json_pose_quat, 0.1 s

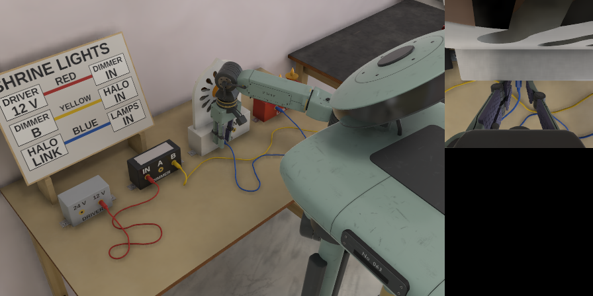R 784 -89 54, 9 2 -100, 13 -99 0, 28. Base. Camera -246 599 1040, 64 -43 -64, -55 -83 0
{"arm": {"position": [0.784, -0.089, 0.054], "rotation": [0.005, -0.997, -0.065, -0.045], "gripper": 0.028}, "base": [0.000, 0.000, 0.000]}

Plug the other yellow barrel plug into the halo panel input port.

{"arm": {"position": [0.777, -0.091, 0.072], "rotation": [0.005, -0.997, -0.061, -0.045]}}
